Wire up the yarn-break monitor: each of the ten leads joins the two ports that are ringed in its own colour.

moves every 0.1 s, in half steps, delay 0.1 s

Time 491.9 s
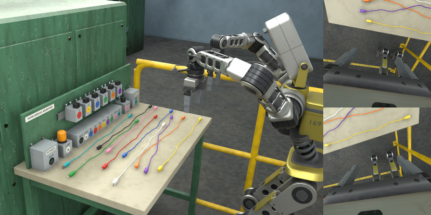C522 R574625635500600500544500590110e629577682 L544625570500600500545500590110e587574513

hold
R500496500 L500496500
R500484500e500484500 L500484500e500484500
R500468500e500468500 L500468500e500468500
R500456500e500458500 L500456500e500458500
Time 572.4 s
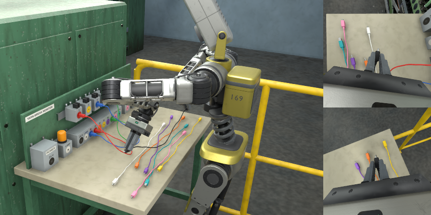C522 R546672678526581553590500456013e568599705 L476675565459581458429500570013e468598531

R406486416500452500500e365488447 L448506488500530500500
R404484416500452500500e370468434 L449506490500530500500
R404484416498452500500e385462424 L449504490500530500500
R406486416498452500500e407472426 L451504489500528500500
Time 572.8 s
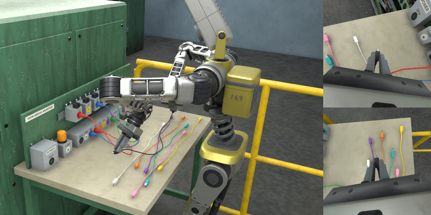C522 R525668660506581559600500491013e540594691 L465676562451581468446500584013e468593524

R404486416498452502500 L451504489500528500500
R402484416498452504500 L449506490500530500500
R402484414499452506500 L448506488502530500500
R402486414497450508500 L450504487502528500500
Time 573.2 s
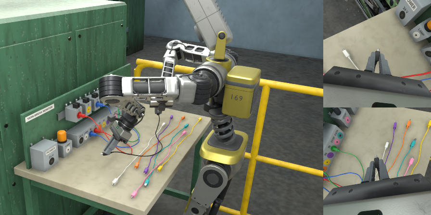C522 R505665642484581557597502526013e526591676 L454677560445581479465500594013e470590515

R402484412495450511500 L451504489500528502500
R402484412493450511500 L451506489500530502500
R400484413491450511500 L451506489500530500500
R400484413489450511500 L450504487500528500500
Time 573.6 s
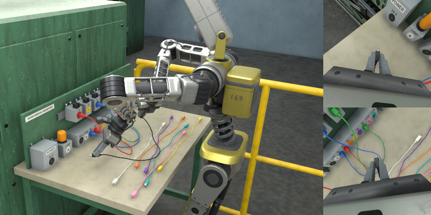C522 R484661623459581542580510559013e519588664 L444679557442581492486500599013e473588506

R402484412489450511500e492494485 L450504487500528500500e536556422
R401486410487448511500e489496473 L449504490500528500500e536560422
R402496414483452514500 L447508480500528500500e528526449
R405514426477456515500 L449506492500530500500e517504472
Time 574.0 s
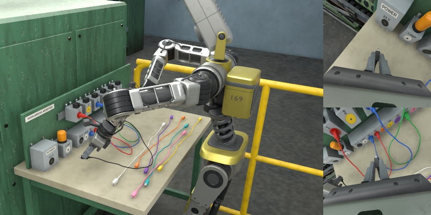C522 R463659604441579517553522582013e517588658 L433680555441581505508500600013e478595494

R422542452473466513500 L451510489500530500500e514504478
R444570482473482513500 L451512489500528500500e510506485
R460588504475494511500 L453514489500528500500e505508493
R465592514477498511500 L455514491500526500500e504506496
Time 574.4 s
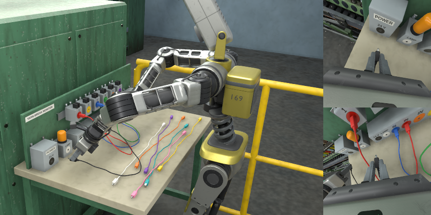C522 R449671597433574493536541584013e518601659 L422682552444581517529500596013e480597491

R460584517481500508500 L459518493500522500500e498514504
R447570514487502506500 L468522498500514500500
R445550510 L478522502
R455534511e501532472 L487520506
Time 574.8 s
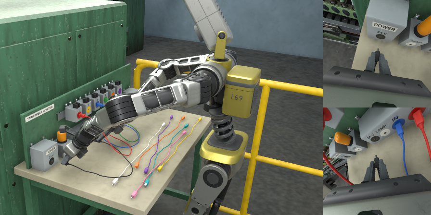C522 R438686599430570486534550580013e519613655 L415687552446581523539500592013e479599493

R471518513e500520484 L492512505
R487508510e501508494 L498504502
Re500500498
hold
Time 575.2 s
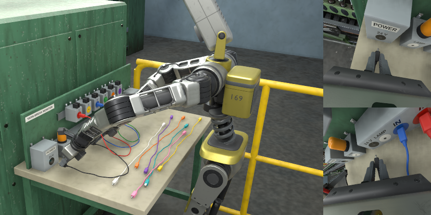C522 R435688601430570486534550579013e519615653 L414688552446581523539500592013e479600494

hold
R491502505 L489500505
R479502510 L475500513
R469500513498498498500 L466500516
R464498516 L464500518
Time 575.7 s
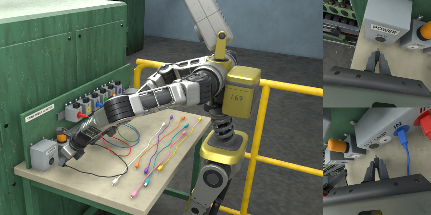C522 R432689602430570486534550579013e518615650 L410688554446581523539500592013e477600498

R467498514 L468500516
R475500509 L475500511
R481500508 L479498508
R477502509 L477498511
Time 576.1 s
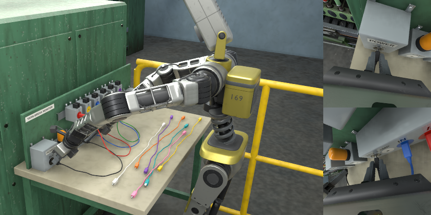C522 R426688605431571485534551579013e518615646 L405688556447582522539500592013e474600503

R473502511 L473498511
R471502511 L469500513
R471502511
R479500508
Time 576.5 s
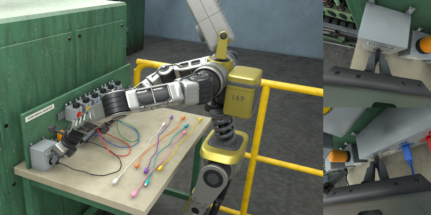C522 R425688605432572484535550579013e517615644 L404688557448582522539500592013e473600506

R490500503 L491498505
R502500498 L502498500
R504500498 L504498500
L502498500
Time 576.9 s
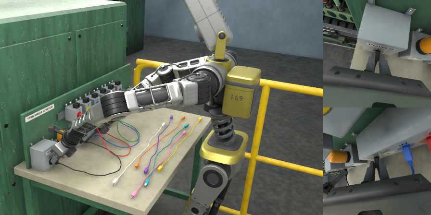C522 R425688605431571485534550579013e517615646 L404688557447581523539500592013e474600503

R502500500500500502500
hold
L502498500
R504500498500500500510 L502498500500500502513
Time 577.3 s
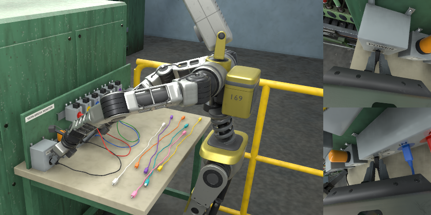C522 R425688605430570485534551579013e517615646 L404688557446581523539500592013e474601503

R504500498500500500509
hold
hold
hold
